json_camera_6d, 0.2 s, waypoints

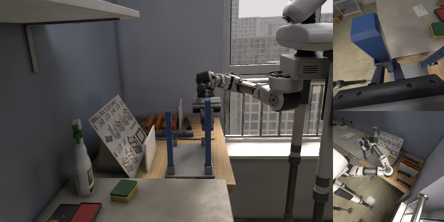R 160 62 1063, -2 88 -47, -100 3 9, 21. Base. Camera 579, -5 -96 -28
{"arm": {"position": [0.160, 0.062, 1.063], "rotation": [-0.089, -0.470, -0.878, -0.996, 0.028, 0.087], "gripper": 0.021}, "base": [0.000, 0.000, 0.000]}

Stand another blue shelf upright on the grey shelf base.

{"arm": {"position": [0.161, 0.071, 1.066], "rotation": [-0.089, -0.470, -0.878, -0.996, 0.027, 0.086], "gripper": 0.011}, "base": [0.000, 0.000, 0.000]}
